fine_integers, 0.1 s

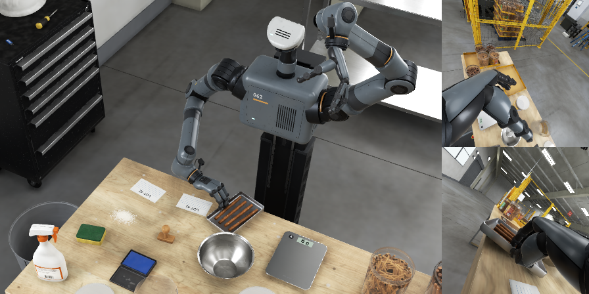R 312 -100 911, 11 57 -81, 17 80 58, 0, tips 17 41 121, 24 56 124, 6 54 124, -13 54 120. L 465 220 1676, 65 -43 -63, -21 -89 40, 96, tips 17 13 122, 29 -106 123, 6 -107 125, -18 -107 121. Camera 1728 506 2653, -67 -30 -68, -44 90 4
31237,-10010,91071,2990,29226,9342,0,1707,4145,12053,2426,5557,12430,560,5384,12422,-1320,5392,12043,46481,21973,167582,24836,-613,10063,9600,1687,1280,12191,2907,-10608,12345,560,-10700,12457,-1799,-10696,12102

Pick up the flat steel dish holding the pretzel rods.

31136,-10270,92411,2652,29671,8487,0,2094,6788,10723,2226,3457,11430,560,4312,11950,-1334,5058,11886,46394,21940,167605,24831,-642,10062,9600,1682,1273,12193,2906,-10596,12350,560,-10688,12460,-1799,-10704,12098
